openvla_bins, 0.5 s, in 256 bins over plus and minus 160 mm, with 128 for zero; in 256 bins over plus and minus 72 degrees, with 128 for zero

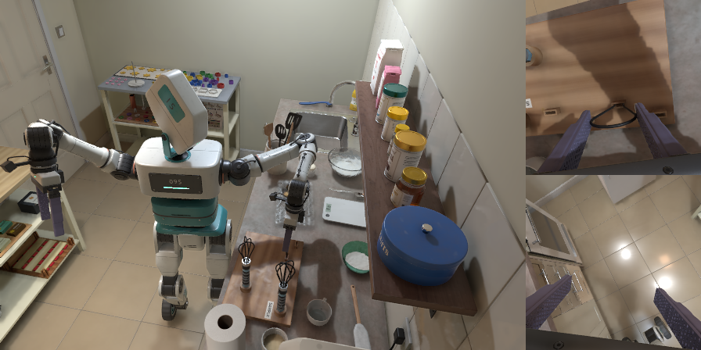R -628 144 1056, -4 95 30, -69 -25 68, 128. L 96 268 1413, -11 84 52, 21 -50 84, 67. Base. Camera 1193, 4 -79 -61

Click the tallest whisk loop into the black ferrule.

128 128 128 128 128 128 255 127 107 109 128 122 124 104 128 128 128
